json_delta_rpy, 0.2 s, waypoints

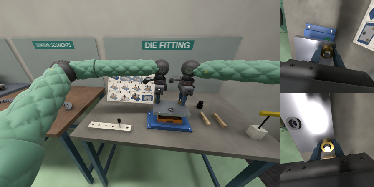R 678 -165 139, 1 0 -100, 99 11 1, 36. L 671 -15 139, 1 0 -100, 100 1 1, 36. Base. Camera 154 13 472, 86 14 -49, 16 -99 0

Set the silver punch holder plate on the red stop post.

{"right": {"position": {"x": -0.8, "y": -0.4, "z": -4.7}, "rotation": {"roll": -0.1, "pitch": 0.5, "yaw": 0.0}, "grip": 0.00}, "left": {"position": {"x": 0.2, "y": -0.1, "z": -4.6}, "rotation": {"roll": 0.0, "pitch": 0.4, "yaw": 0.1}, "grip": 0.23}}
